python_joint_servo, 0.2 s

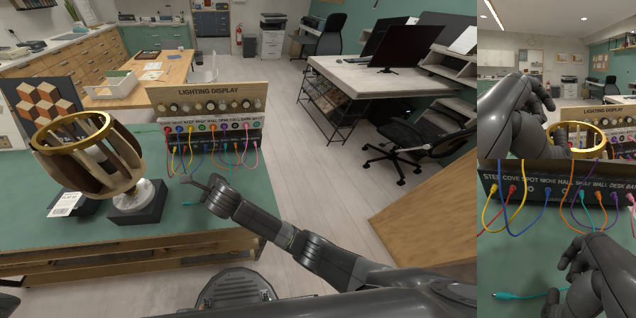R joints 25 4 -56 115 -6 -92 87, 392 86 91, 13 48 -87, 95 -32 -3, 15, tips 17 26 106, 17 68 108, 6 44 74, -10 40 66, -22 39 60. L joints 20 47 64 119 102 -93 28, 286 417 473, 51 -71 -49, -78 -13 -62, 15, tips 17 -26 106, 17 -68 108, 6 -43 74, -10 -41 65, -21 -39 59. Torso joints 374. Base. Head -6 47. Camera 70 -5 606, 68 -7 -73, -10 -100 0
right.servo_j([0.440, 0.072, -0.972, 2.014, -0.110, -1.609, 1.515])
right.gripper.move(0.015)
right.move_thumb(0.017, 0.026, 0.106)
right.move_index(0.017, 0.068, 0.108)
right.move_middle(0.006, 0.044, 0.074)
right.move_ring(-0.010, 0.040, 0.066)
right.move_little(-0.022, 0.039, 0.060)
left.servo_j([0.353, 0.827, 1.114, 2.073, 1.773, -1.630, 0.486])
left.gripper.move(0.015)
left.move_thumb(0.017, -0.026, 0.106)
left.move_index(0.017, -0.068, 0.108)
left.move_middle(0.006, -0.043, 0.074)
left.move_ring(-0.010, -0.041, 0.065)
left.move_little(-0.021, -0.039, 0.059)
torso.move(0.374)
base.move(0.000, 0.000, 0.000)
head.move(-0.098, 0.820)

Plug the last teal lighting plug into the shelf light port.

right.servo_j([0.450, -0.008, -1.057, 1.925, -0.133, -1.543, 1.502])
right.move_index(0.017, 0.068, 0.107)
right.move_middle(0.006, 0.043, 0.074)
right.move_little(-0.021, 0.039, 0.060)
left.servo_j([0.354, 0.831, 1.113, 2.073, 1.774, -1.629, 0.490])
left.move_thumb(0.018, -0.025, 0.107)
left.move_index(0.017, -0.069, 0.108)
left.move_middle(0.006, -0.044, 0.074)
left.move_ring(-0.010, -0.041, 0.066)
torso.move(0.373)
